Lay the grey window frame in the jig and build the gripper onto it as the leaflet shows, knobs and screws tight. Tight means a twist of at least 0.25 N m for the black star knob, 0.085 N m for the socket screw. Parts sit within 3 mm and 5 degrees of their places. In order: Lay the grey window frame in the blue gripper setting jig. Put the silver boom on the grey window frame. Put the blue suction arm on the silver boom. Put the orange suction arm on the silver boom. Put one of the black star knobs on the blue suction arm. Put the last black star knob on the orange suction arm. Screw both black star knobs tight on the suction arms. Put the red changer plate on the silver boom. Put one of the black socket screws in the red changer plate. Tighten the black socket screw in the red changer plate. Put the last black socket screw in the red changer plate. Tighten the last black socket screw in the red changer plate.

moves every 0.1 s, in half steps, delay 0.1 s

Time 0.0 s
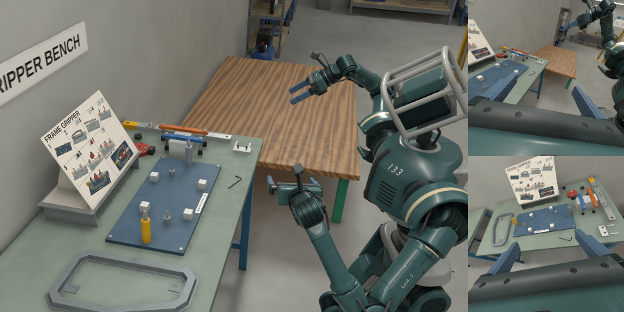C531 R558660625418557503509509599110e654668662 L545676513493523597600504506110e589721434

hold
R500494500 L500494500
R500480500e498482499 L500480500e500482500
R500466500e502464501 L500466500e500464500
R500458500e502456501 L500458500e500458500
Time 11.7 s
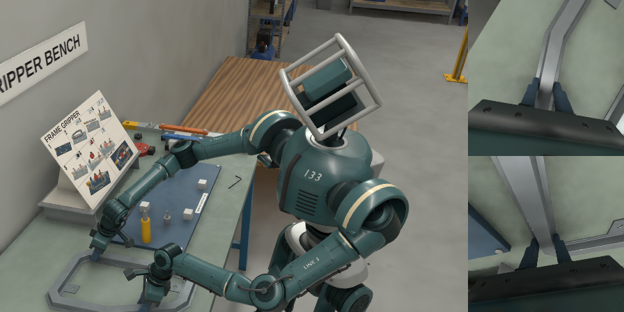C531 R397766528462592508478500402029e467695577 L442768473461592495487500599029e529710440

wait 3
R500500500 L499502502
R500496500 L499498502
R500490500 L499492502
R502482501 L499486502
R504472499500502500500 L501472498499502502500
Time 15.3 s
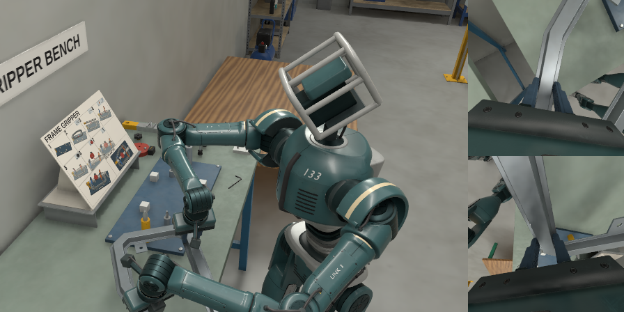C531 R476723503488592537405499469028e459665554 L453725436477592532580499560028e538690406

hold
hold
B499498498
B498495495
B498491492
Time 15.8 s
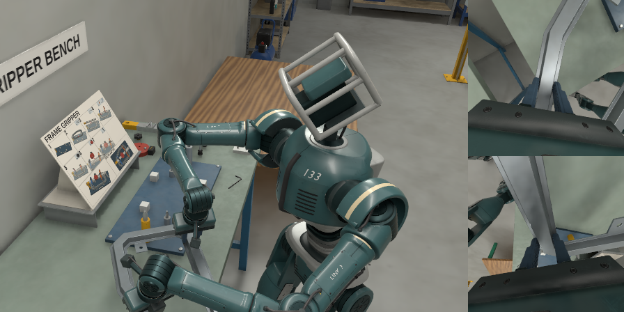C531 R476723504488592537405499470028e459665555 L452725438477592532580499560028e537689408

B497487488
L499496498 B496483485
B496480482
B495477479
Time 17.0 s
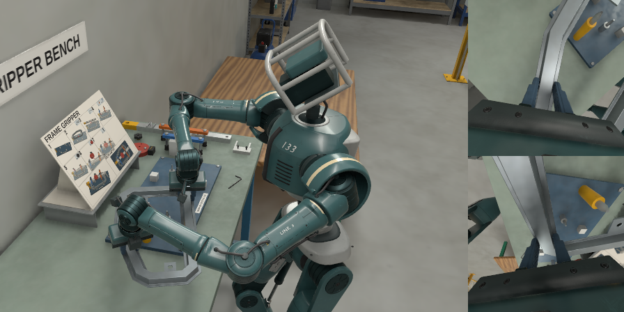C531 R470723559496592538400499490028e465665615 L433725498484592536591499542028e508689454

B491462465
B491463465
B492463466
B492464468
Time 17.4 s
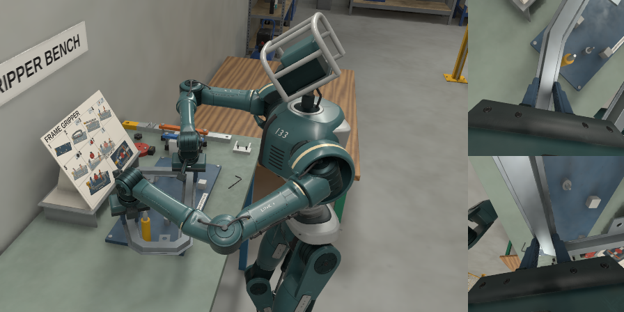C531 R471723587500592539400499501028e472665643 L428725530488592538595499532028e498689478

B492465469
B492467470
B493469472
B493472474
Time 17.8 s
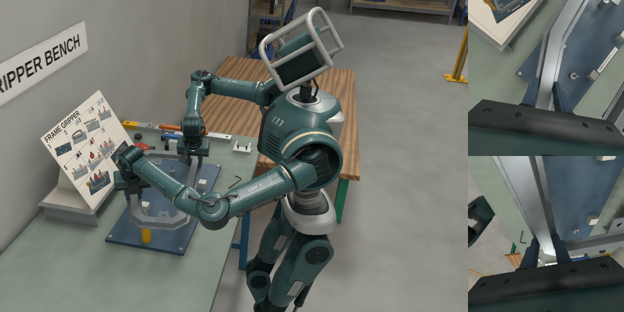C531 R475723611503592538401499511028e481665667 L426725560492592538597499523028e491689500

B494474476
B495477479
B496479481
B496483484
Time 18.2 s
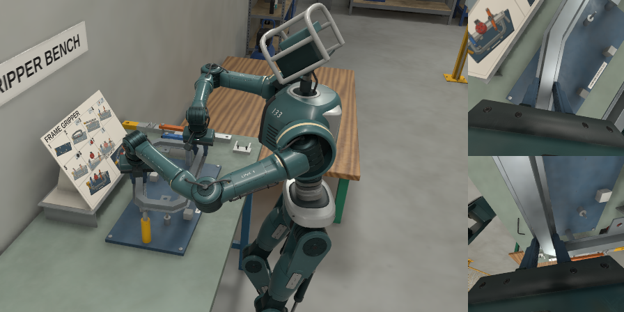C531 R479723631506592538402499518028e489665684 L427725583495592539599499515028e488689517

B497487488
B498490492
B499494495
hold
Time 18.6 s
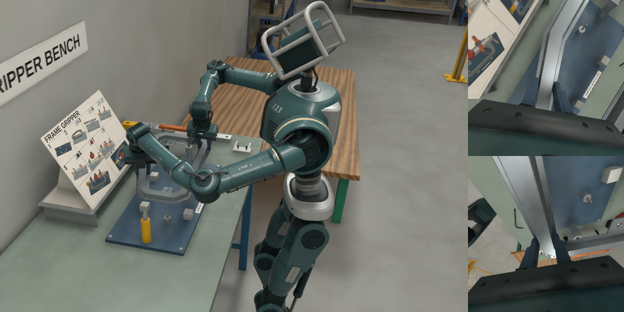C531 R481723638507592538402499521028e492665690 L428725591496592539599499512028e486689524

hold
hold
hold
hold
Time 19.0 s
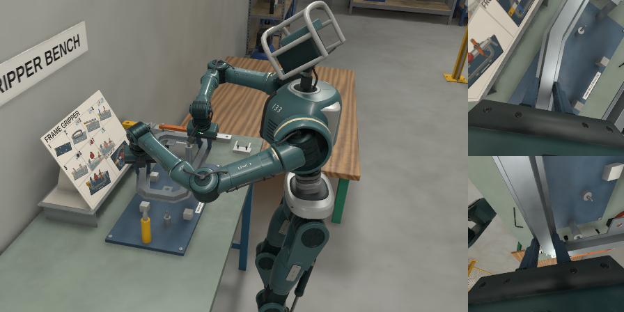C531 R481723638507592538402499521028e492665690 L428725591496592539599499512028e486689523

R501502498500500500500 L500502500500500500500
R499510496e499492498 L499508498
R499522496e497484491 L499520498
R499532498e495484488 L498530499
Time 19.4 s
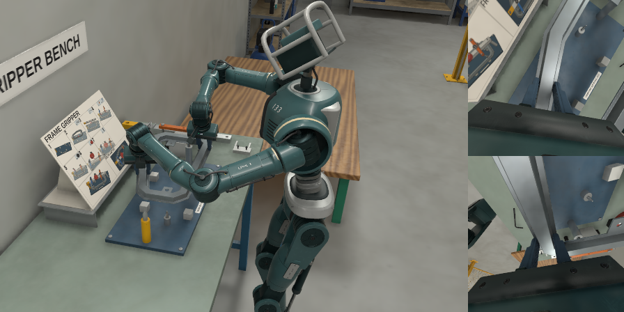C531 R481726638507592538402499521028e492663689 L427728591496592539599499512028e487691524

R501542498e495490488 L498540499
R501548498500500500500e494510486 L501548498500500500500
R501546498e495524494 L501548498
R501542498e495520494 L502540501
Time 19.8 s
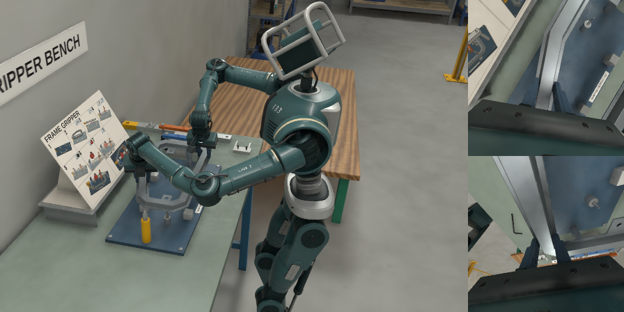C531 R481735637508592538402499521028e491665687 L427737591496592539599499512028e488694525

R502534501 L504534501
R500520500 L500520500
R501512498 L500510500
R501506498 L502504501
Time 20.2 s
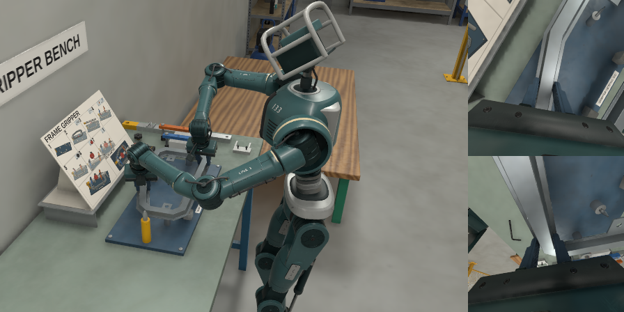C531 R481743637508592538402499521028e490668686 L427745591496592539599499512028e489697525

hold
hold
L502496501
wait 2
R501500498 L502498501
R502506499498502501500 L502502501498502499500
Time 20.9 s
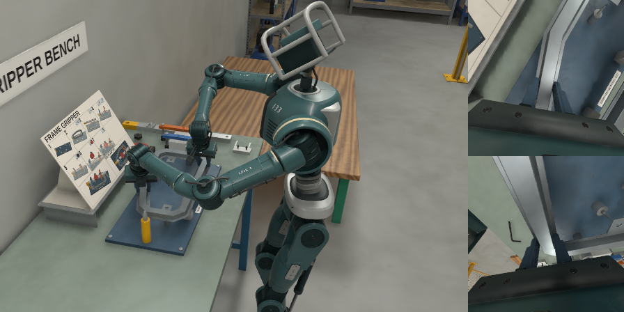C531 R481743637508592538402499521028e490668686 L427745591496592539599499512028e489697525

R505512497496502501500 L504506501
R504516499496502501500 L504510501498502501500
R502516499 L504512501
R501516498 L502514501498500499500
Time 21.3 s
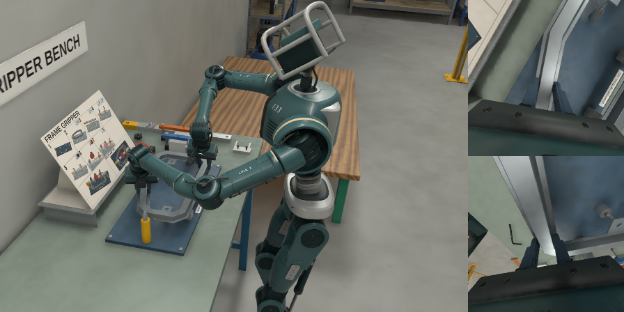C531 R482747637508593536403500523028e491670687 L427748591496593537599500511028e489698526

R501514498 L502512501
R500512500 L502512501
R501510498 L502510501
R501510498 L502510501
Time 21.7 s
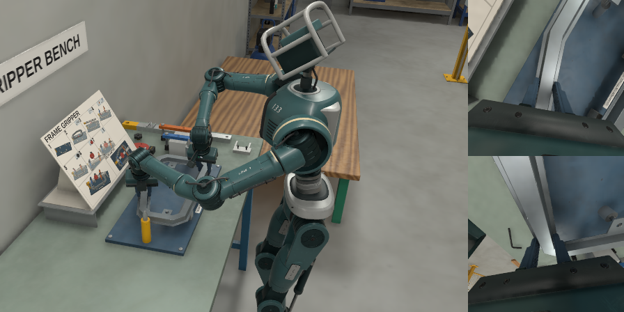C531 R482750637508593536403500522028e491672686 L427751591496593537599500511028e489699527

R501510498 L502508501
R501510498 L502508501
R501510498 L502508501
R500508500 L502508501
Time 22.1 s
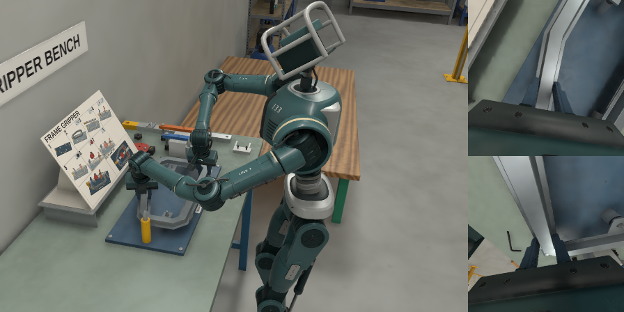C531 R482753637508593536403499523028e491674686 L427754591496593537599500511028e490700528

R500504500 L501504502
R500502500 L502500501
L502500501
R501498498
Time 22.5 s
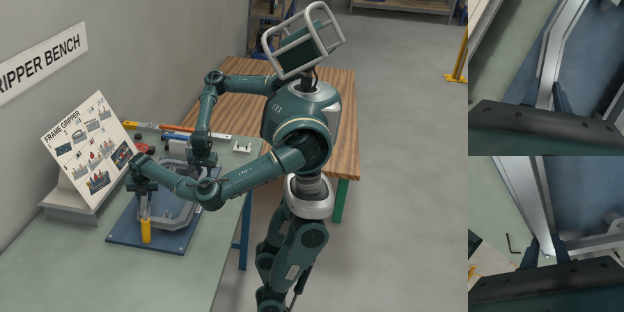C531 R482755637508593536403499523028e491675685 L427755591496593537599500511028e490700528

hold
hold
R500500500498500499521 L502504501500500500521
hold
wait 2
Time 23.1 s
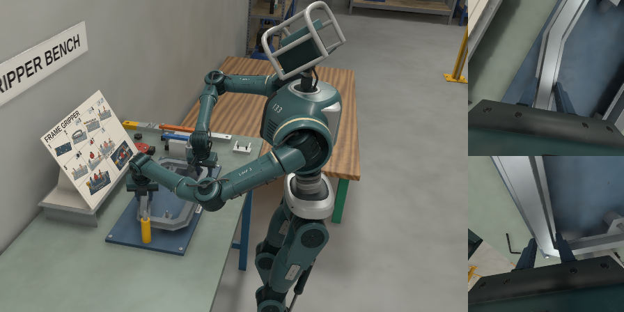C531 R481755637508593535403500523047e491675686 L428756592496593537599500511043e490701528

L501500498
hold
L500500500
hold
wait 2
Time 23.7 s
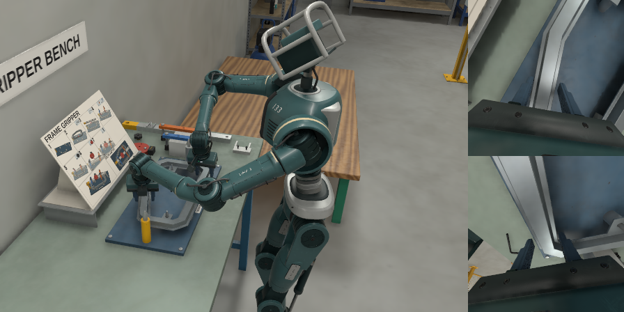C531 R482755637508593535403500523049e491675686 L428756592496593537599500511049e490701528

hold
hold
R499500498
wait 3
R500490500 L500490500
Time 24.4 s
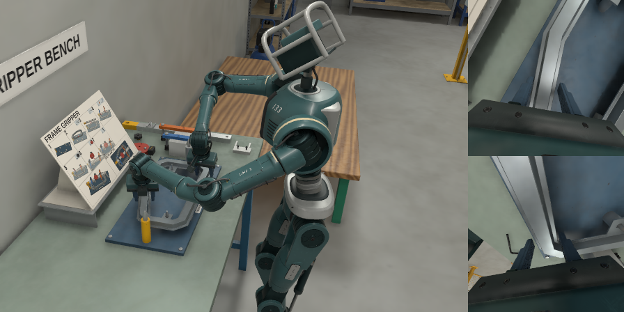C531 R481755637508593535403500523049e491675685 L428756592496593537599500511049e490701528

R499478502 L501476498
R498458508498504499500 L501458490500496500500
R497444518496508499500 L506446481500490500500
R489440536491516502500 L510440459499482502500
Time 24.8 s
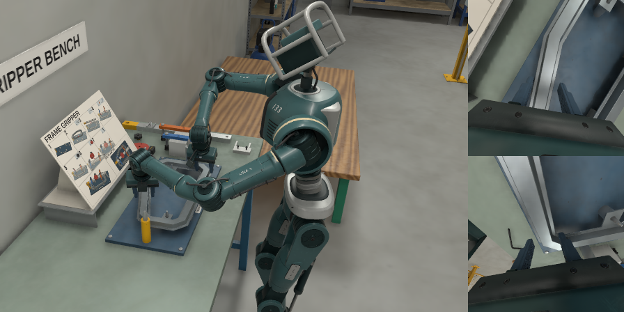C531 R481746639509594533403500525049e492670689 L428747589495593536599500514049e490698524

R486444554487524502500 L516442440501472502500
R483446566483530501500 L520448427501466502500
R480448569482532503500 L523450423499464504500
R479452571482532505500 L521452421499462504500
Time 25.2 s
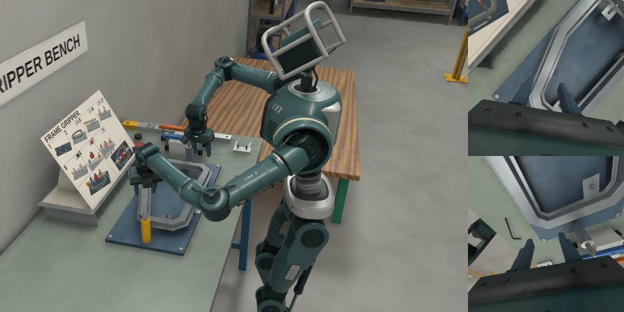C531 R477734652512597519411502545049e503664707 L432735574483593534593503538049e496695506

R479458571482532505500 L521454421499462502500
R477468570482534505500 L521456421498462501500
R477482570484534506500e566494553 L522456419497462503500
R475496572485532508500 L522458419497464503500e542482448
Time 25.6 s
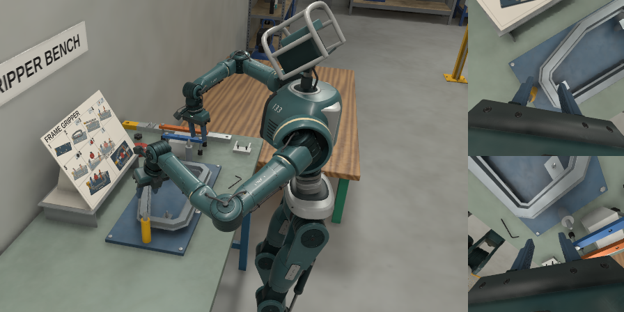C531 R473727668510599502425507566049e518663721 L437725556472592526577506563049e504691492

R475504572485532510503 L522460419498464501500
R474508574484532512500 L522462419498462501500
R474510574486532513500 L524462419497462503500
R475512572486532513500 L524466419497464503500
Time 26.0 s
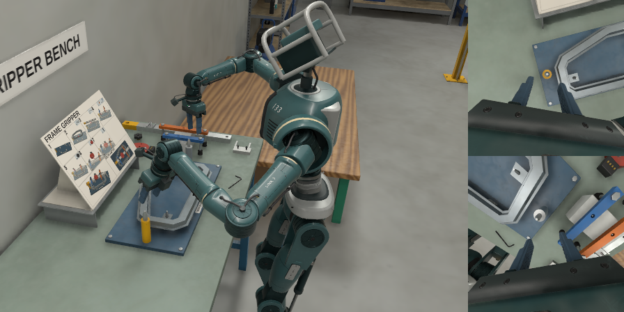C531 R467728684501599489442510581052e531665728 L442716538464592515556509582049e514686482

R475512572486534513500 L524466418496464501500
R474514574488534513500 L524470419496464501500
R472514575489532516500 L522472427498466501500
R472514575491532516500 L516480446498474501500
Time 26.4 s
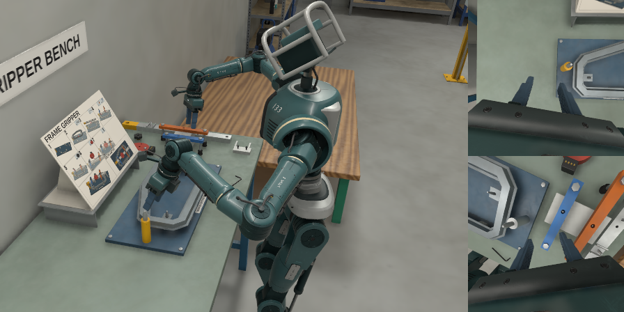C531 R462731701486597480463514592052e541667731 L447709521460592502532512594049e523681474

R474516576491532516500 L510488467498484499500
R473518578491532518500 L505496485
R471518577492532519500
R471518577493534517500
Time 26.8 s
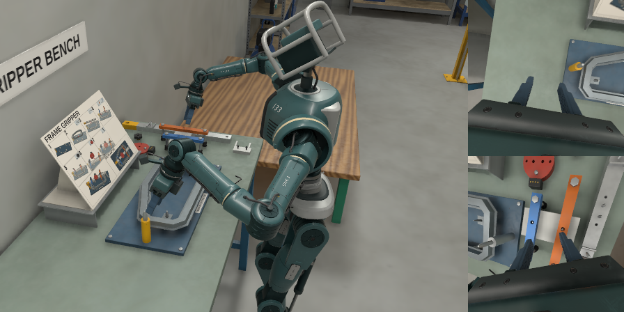C531 R456735718469593479485517597052e546668733 L448707517460592498525513596049e526679473

R473520578495534517500
R472524579496532520500e503500503
R472528579496532520500
R474532576499530518500
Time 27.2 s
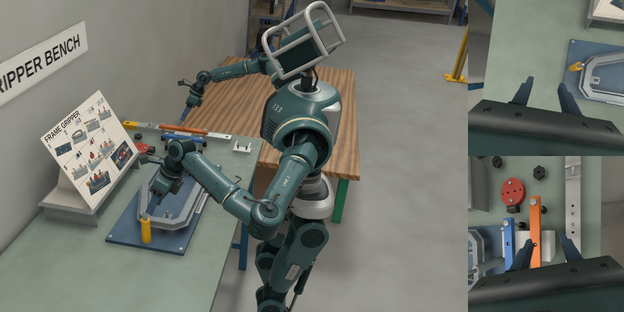C531 R450740735452586486507520598052e547669733 L448707517460592498525513596049e525679473

R478540568499528516500
R484538547499520512500
R490534526500512506500
R495526511
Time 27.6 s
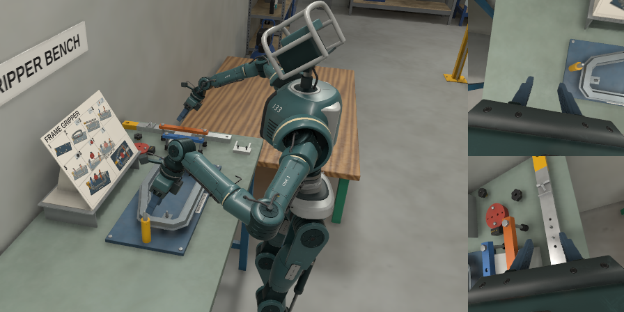C531 R446748747443582493521522595052e544672732 L448707517460592498525513596049e525679473

R499516502
R500506500
R500502500
hold
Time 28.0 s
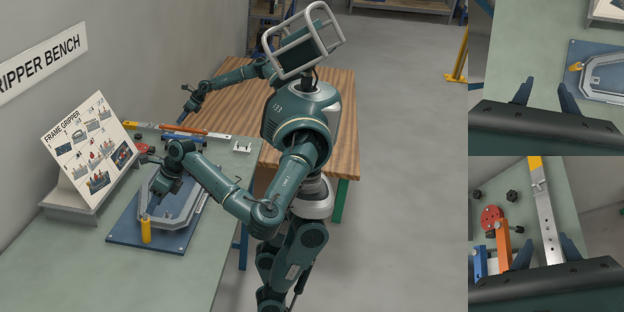C531 R446750747443582494521522595052e543673732 L448707517460592498525513596049e525679473

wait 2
R500504500
R498510499
R494518500
R490526499
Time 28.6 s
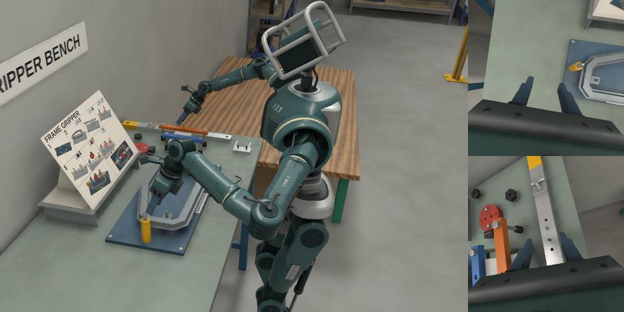C531 R445753747443582494521522595052e542674731 L448707517460592498525513596049e525679473

R488534499
R486540498
R486536498
R490532499
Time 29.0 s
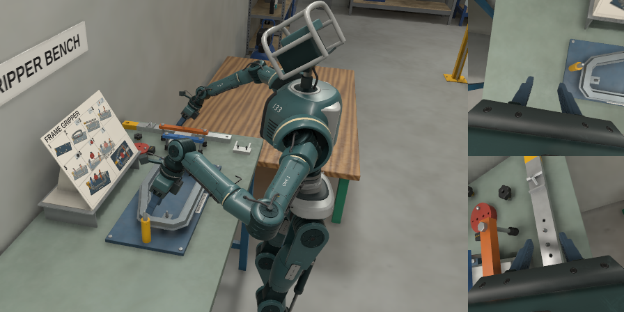C531 R442761747443582494521522595052e536679729 L448707517460592498525513596049e525679473

R496522505506500500500
R500512508511500499500
R501504511515500498500
R502502513518500497500
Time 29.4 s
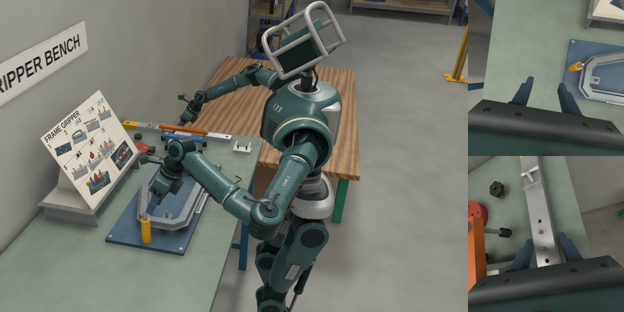C531 R442764748444583501521513597053e534680728 L448707517460592498525513596049e525679473

R504502516518502495500
R504504520518502495500
R504504520514500496500
R505504512509500498500
